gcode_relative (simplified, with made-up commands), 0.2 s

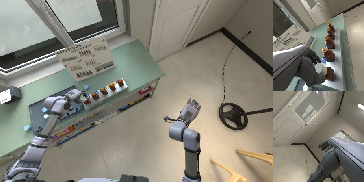R 390 -304 244, 37 -38 -85, 75 -42 51, 96, tips 15 -12 123, 26 105 124, 5 106 125, -16 106 122, -40 102 103. L 411 452 131, -1 -1 -100, -95 30 1, 38, tips 15 -20 124, 23 -73 125, 5 -73 125, -11 -40 65, -27 -38 58. Base. Camera 216 6 916, 36 4 -93, 10 -99 0

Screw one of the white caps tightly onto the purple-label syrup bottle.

T2 G91 G1 X0.5 Y-0.6 Z0.3 A-0.2 B0.1 C14.0 S37.8
T2 M100 (ring) 0.2 0.0 1.1
